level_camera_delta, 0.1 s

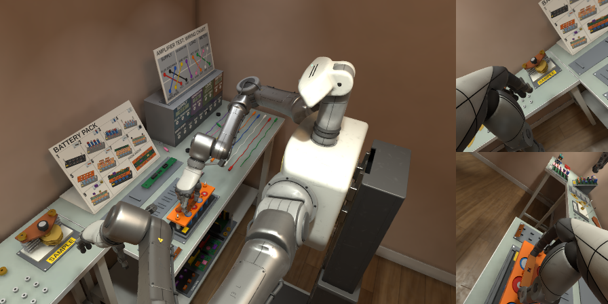R -87 916 836, 4 100 -2, -52 0 -85, 36, tips 13 15 134, 17 85 135, 7 48 70, -11 46 61. L -274 766 522, 0 100 0, 89 0 -46, 104, tips 9 10 133, 25 -112 135, 7 -113 135, -11 -113 131. Base. Camera 1013, 3 62 79, 100 -5 0

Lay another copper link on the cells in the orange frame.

R500507499504501505485t500507500i500493499m500500500r500500500 L500500500 B500500500
